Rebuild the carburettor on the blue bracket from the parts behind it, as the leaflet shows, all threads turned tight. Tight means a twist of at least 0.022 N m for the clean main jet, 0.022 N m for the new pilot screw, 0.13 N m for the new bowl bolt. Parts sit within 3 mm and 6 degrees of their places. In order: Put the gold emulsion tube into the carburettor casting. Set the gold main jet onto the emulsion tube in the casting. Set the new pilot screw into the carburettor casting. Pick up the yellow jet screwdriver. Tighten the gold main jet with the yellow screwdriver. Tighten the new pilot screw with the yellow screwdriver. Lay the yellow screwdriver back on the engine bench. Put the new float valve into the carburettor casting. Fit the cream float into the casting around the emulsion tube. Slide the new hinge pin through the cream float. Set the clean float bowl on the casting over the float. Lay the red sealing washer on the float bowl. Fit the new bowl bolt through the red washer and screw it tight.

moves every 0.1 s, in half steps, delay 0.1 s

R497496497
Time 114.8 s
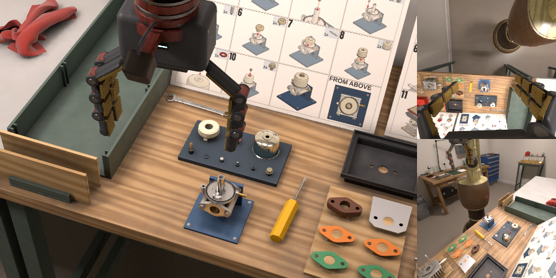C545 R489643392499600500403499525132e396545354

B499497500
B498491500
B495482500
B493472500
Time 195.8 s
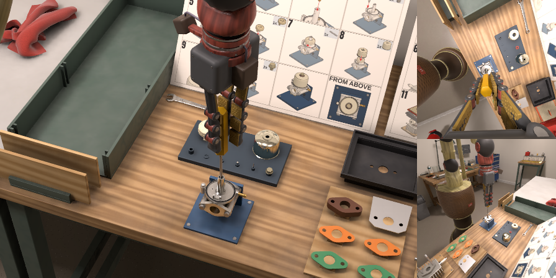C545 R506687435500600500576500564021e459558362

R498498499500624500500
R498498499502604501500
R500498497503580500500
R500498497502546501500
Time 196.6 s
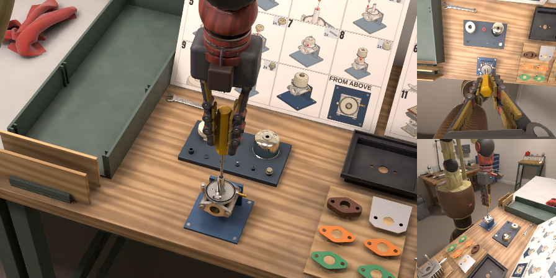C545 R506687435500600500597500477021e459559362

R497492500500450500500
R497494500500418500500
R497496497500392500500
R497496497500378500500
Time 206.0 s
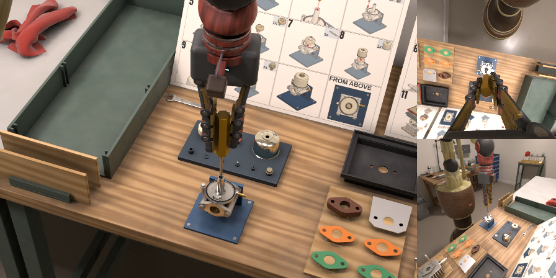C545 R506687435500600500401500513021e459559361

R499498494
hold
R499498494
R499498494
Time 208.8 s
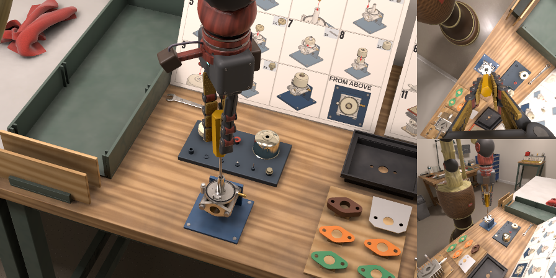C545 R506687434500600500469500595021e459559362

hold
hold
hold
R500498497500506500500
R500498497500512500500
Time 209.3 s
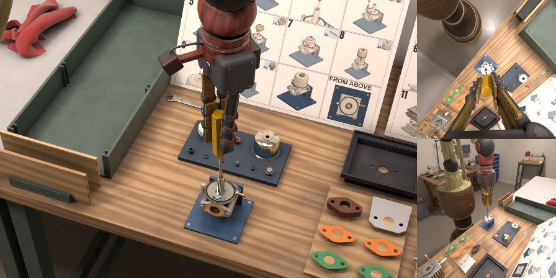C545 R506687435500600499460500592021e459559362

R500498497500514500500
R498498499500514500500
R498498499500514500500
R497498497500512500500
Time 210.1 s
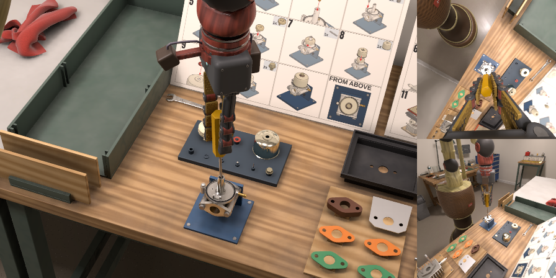C545 R506687434500600500476500597021e458559361

R498496499500498500500
hold
R498496496501498498500
hold
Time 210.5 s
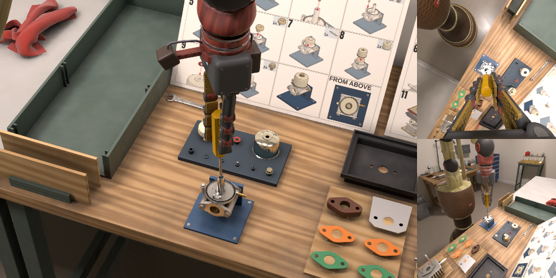C545 R506687434500600500475500597021e458559361

hold
R501492498499496502500
R501488498499488502500
R501482498500482500500
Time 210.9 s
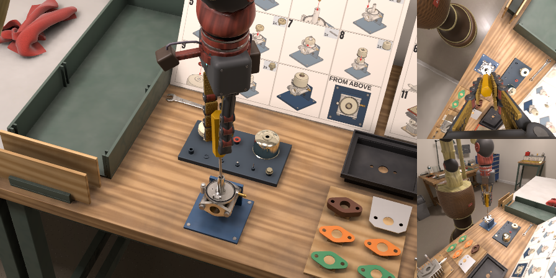C545 R506687434500600500475500597021e458559361

R498480499500480500500
R497486497500486500500
R498492499
hold
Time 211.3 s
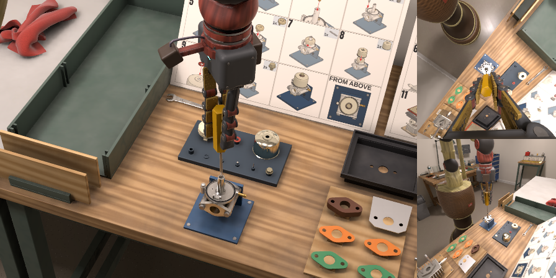C545 R506684434500600500463500593021e458558360

hold
R489494501500486500500
R481492505500470500500
R472496509500458500500
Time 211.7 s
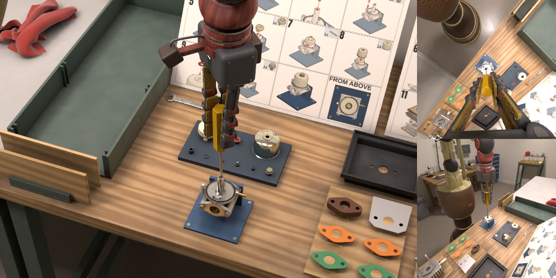C545 R505684435499600500460500592021e458558360

R470506509500452500500
R474518507500450500500
R482526506500450500500
R490526502500456500500
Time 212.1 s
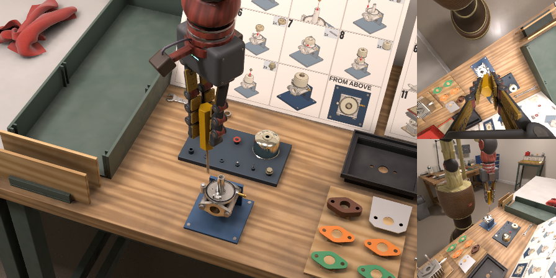C545 R500686437500600500433500574021e456558361

R496522499500464500500
R498512496502478501500
hold
hold
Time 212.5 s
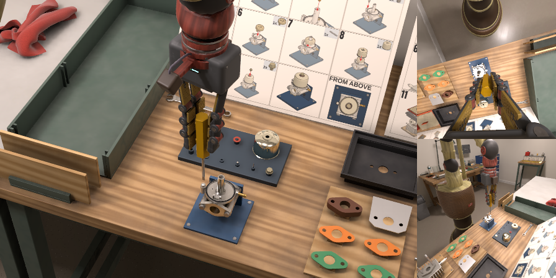C545 R499691437500600500416500555021e457560363

hold
hold
hold
hold
R500498497
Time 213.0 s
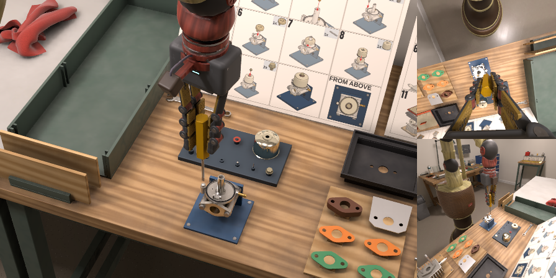C545 R499691437499600500416499555021e457560363

R498500496
R498502496
R500502497
R498502499
R498504499
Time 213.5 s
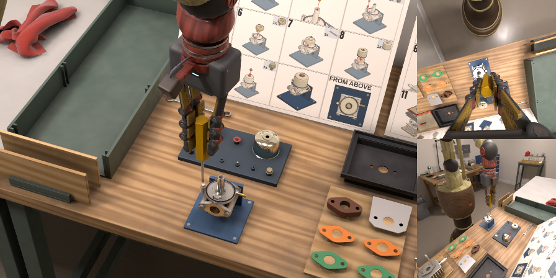C545 R499692437499600500416499555021e457560363

hold
R500502497
hold
hold
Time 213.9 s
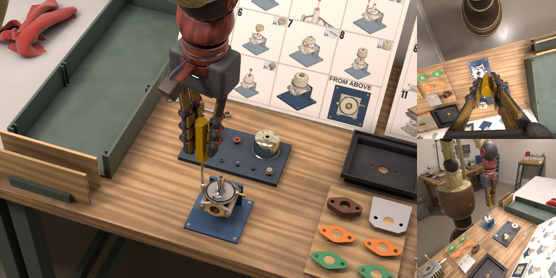C545 R499693437499600500416499555021e457560364

hold
R500498497
R500494497500496497500
R500494497500480497500
R498494496500462500500
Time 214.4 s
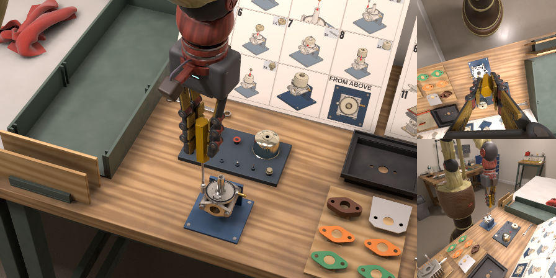C545 R499692437500600500415500553021e457560364

R498496496500452500500
R500498497500454500500
R500500497500470500500
hold
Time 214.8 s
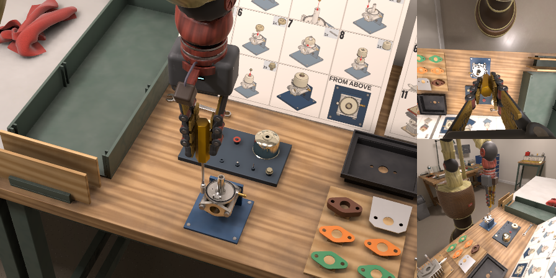C545 R499693436500600500403500524021e457560363

R500498500
hold
hold
R500498500
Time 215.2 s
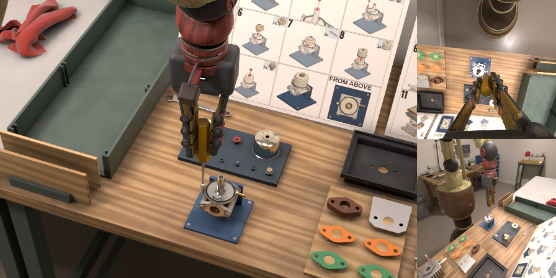C545 R499693437500600500403500522021e457560364

R500498503
hold
R499498502
R499496502
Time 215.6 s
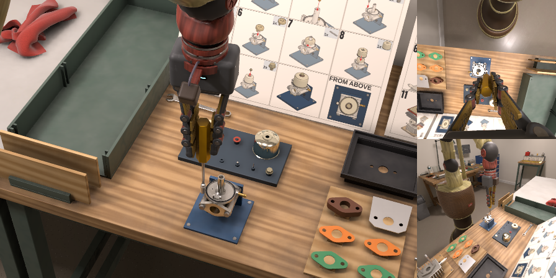C545 R499693437500600499403500522021e457560364

R498498499
R500498497
hold
hold
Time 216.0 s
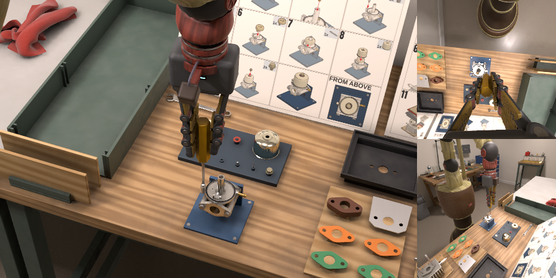C545 R499693437500600500403500522021e457560364

R500498497500536500500
R500498497500572500500
R500498497500600500500
R500498497501612498500
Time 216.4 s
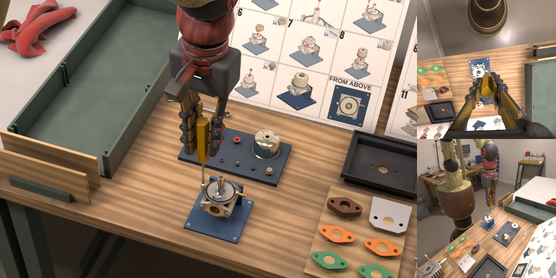C545 R499693437500600499415500552021e457560364

R498498496501618498500
R498498496503620500500
R500498497502620501500
R500498497502620501500
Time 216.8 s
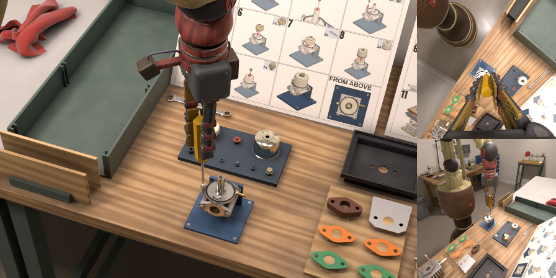C545 R499693437500600500481500598021e457560364

R500498497500620500500
R500498497500620500500
R500498497500620500500
R500498497503620500500
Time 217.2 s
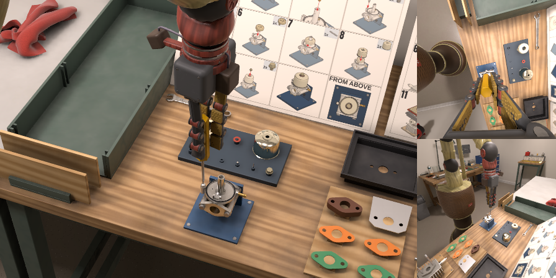C545 R499693437500600500561500580021e457560364

R498498496501620498500
R498498499500616500500
R498498499500600500500
R498498499500578500500
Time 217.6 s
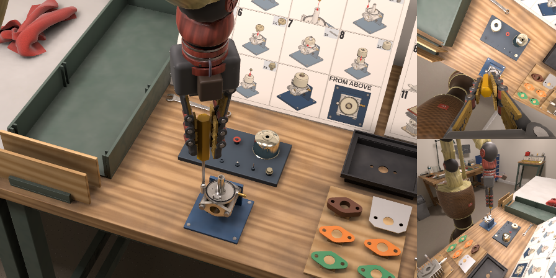C545 R499693437500600500600500510021e457560364

R500498497501544498500
hold
R500496497500502500500
R500492497500496500500
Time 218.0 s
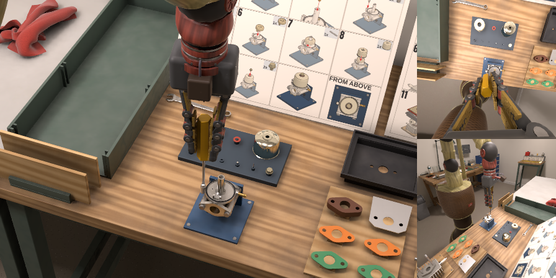C545 R499693437500600500598500483021e457560364

R500492497500478500500
R501492496500452500500
R500496497500418500500
R500496497500392500500
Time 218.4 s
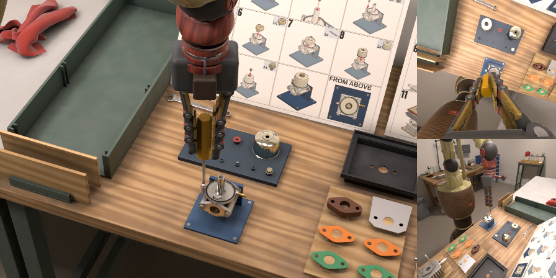C545 R499692436500600500600500505021e457560363

R500496500500378500500
R500496500500374500500
R500496500500374500500
R500498500498374499500
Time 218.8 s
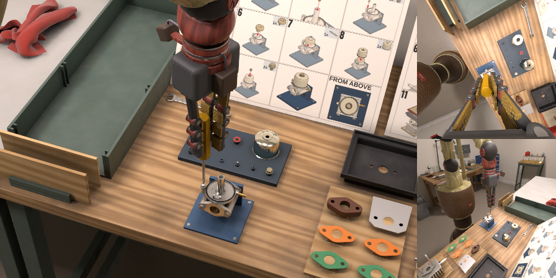C545 R499692437500600500562500579021e457560363

R500498500498374499500
R498496499498372499500
R498496499499372502500
R498496499499374502500
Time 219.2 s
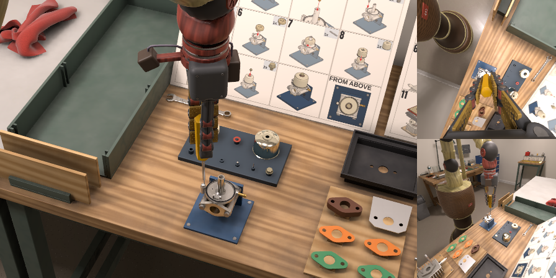C545 R499692437500600500478500597021e457560364

R498498499500374500500
R497496500500376500500
R497496497500392500500
R498498499500416500500
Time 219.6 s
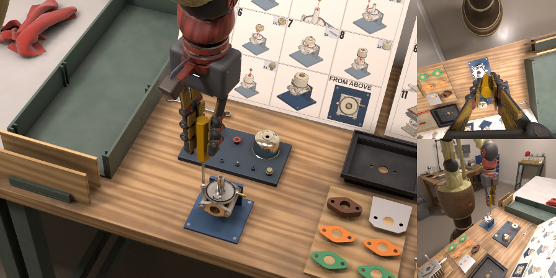C545 R499692437499600500411500546021e457560364

R498500499500442500500
R498500499500462500500
R500500497501480498500
R499498494501492498500
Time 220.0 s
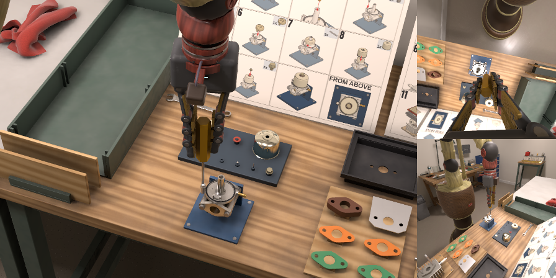C545 R499693437499600500400500509021e457561364

hold
R499498494
R499498494
hold
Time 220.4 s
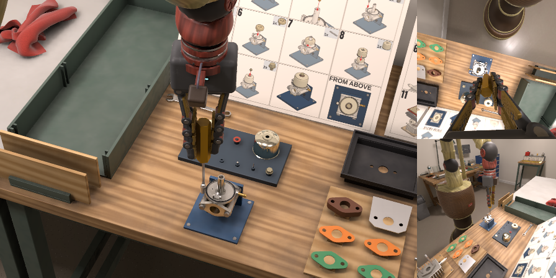C545 R499693437500600500400500507021e457560364

hold
R499498494497500500500
hold
R498500499
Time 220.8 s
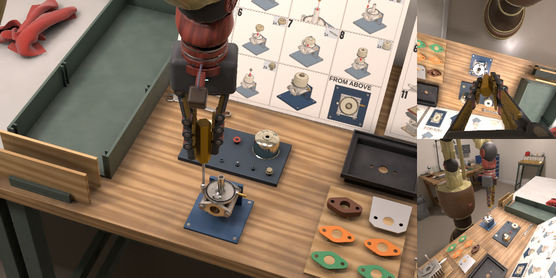C545 R499693437500600500400500507021e457560363

hold
hold
hold
R500498497500534500500
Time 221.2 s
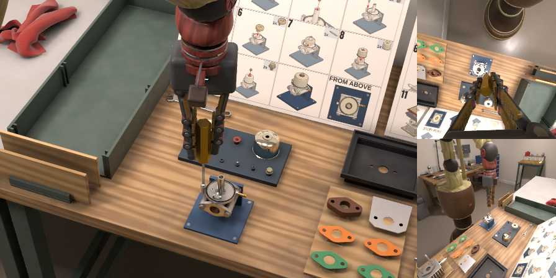C545 R499693437500600500400500507021e457560364

R500498497500572500500
R498498499500604500500
R498498499500618500500
R498498499503624500500
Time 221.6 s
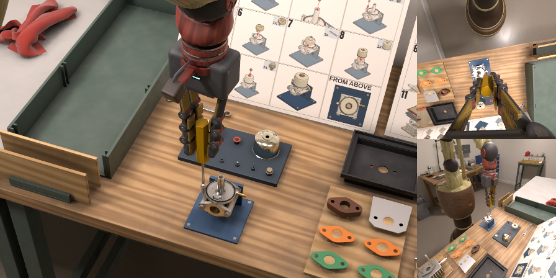C545 R499693437500600499418500557021e457560364

R500498497503626500500
R500498497503628500500
R500498500500628500500
R500498500500628500500
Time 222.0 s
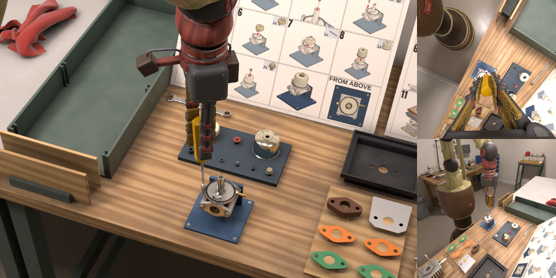C545 R499693437500600500493500600021e457560364

R500498500500628500500
R500498497503628500500
R500498497501626498500
R500498497501626498500
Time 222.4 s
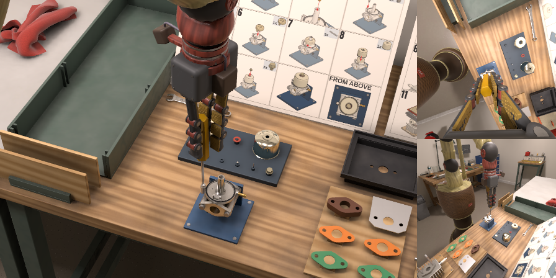C545 R499693437499600500573500568021e457561364

R500498500500624500500
R501498498500606500500
R500498497501580498500
R500498497501544498500
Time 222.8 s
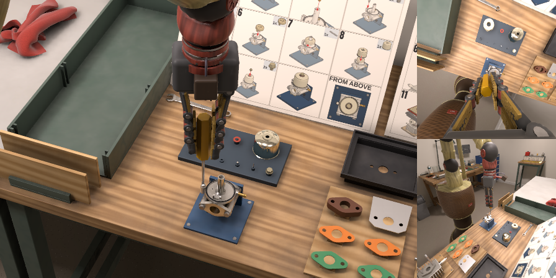C545 R499693437499600500600501495021e457561364

hold
R501496498
R501492498500496500500
R500492500500478500500
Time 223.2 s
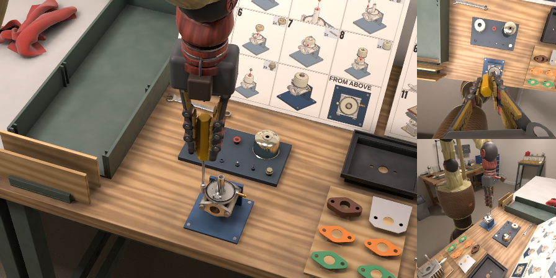C545 R499693437500600500599500483021e457561364

R497492500500452500500
R496496499500418500500
R497496497500392500500
R498496496500378500500
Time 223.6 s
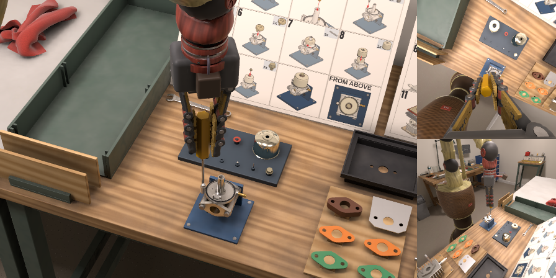C545 R499692437500600500597500524021e457560364

R498496496500374500500
R498496496500374500500
R498496496498374499500
R500496497498374499500
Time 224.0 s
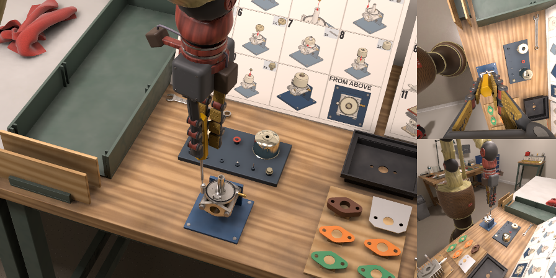C545 R498692437500600500543500590021e457560363

R500498497500372500500
R500498497500372500500
R501496496500374500500
R501496496498374499500
